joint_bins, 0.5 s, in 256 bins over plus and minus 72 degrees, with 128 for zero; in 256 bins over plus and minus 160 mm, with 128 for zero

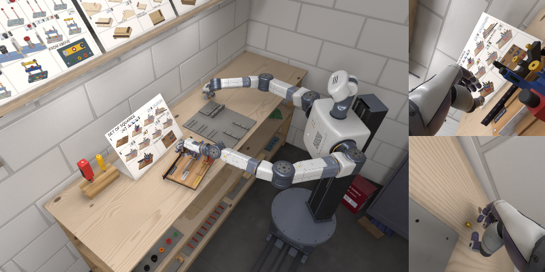R joints 73 63 -71 62 37 -81 40, 569 -679 21, -35 -31 -89, 67 -74 0, 13, tips 17 27 106, 18 67 108, 6 44 74, -10 41 66, -21 39 59. L joints 91 8 -94 49 64 -17 9, 827 -56 136, 62 -15 -77, -51 67 -54, 18, tips 15 -31 124, 21 -64 125, 4 -63 125, -12 -64 122, -27 -66 110. Torso joints 606. Base. Camera 863 976 1253, -11 -71 -70, -99 15 -1

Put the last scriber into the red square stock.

129 123 119 123 125 129 127 35 128 128 128 128 128 128 128 128 128 128 128 128 128 128 128 128 128 128 128 128 128 128 49 128 128 128 128 128 128 128 128 128 128 128 128 128 128 128 127 128 128 128
